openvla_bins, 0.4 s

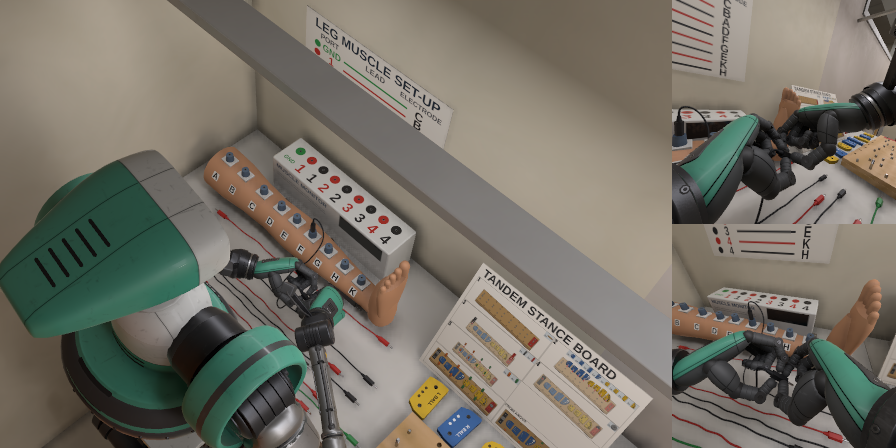R -62 172 1673, -45 13 88, 71 -55 44, 1, tips 17 35 106, 18 56 109, 7 45 63, -10 43 56, -22 41 51. L -62 167 1669, 60 79 9, -80 60 4, 3, tips 18 -33 107, 18 -59 108, 7 -44 74, -10 -40 66, -21 -39 59. Base. Camera 2420, 6 -58 -81

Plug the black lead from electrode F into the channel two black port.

128 127 127 128 128 128 1 127 120 132 127 136 132 128 128 128 128 128 128 128 128 128 128 128 127 128 128 128 0 128 125 126 129 132 126 128 128 127 128 128 127 128 128 128 128 128 128
